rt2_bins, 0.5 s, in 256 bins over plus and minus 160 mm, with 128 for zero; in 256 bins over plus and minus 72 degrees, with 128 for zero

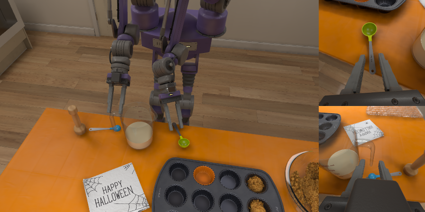R 610 -157 104, 82 4 -58, 2 -100 -5, 32. L 577 71 15, 65 32 -69, 44 -90 0, 32. Camera 1175 108 756, -68 -12 -72, -17 99 0

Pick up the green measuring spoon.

0 128 128 128 128 128 128 152 127 128 128 128 127 128 173
